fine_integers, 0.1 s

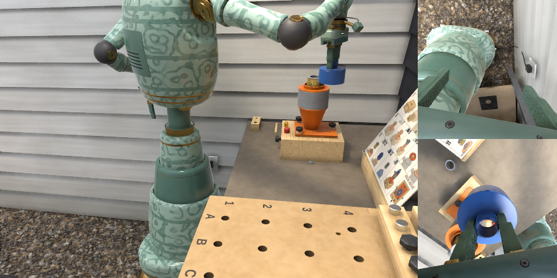R 380 -459 1115, 1 1 -100, -97 -25 -1, 31. L 44 266 816, 6 -10 -99, 91 40 1, 110. Base. Camera -681 -1313 1395, 49 78 -39, 84 -55 -4
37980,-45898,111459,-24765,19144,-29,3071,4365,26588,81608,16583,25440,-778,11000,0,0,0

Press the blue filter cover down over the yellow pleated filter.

41518,-43082,114320,-24807,19104,-82,0,4370,26618,81588,16579,25439,-792,11000,-4,-12,2
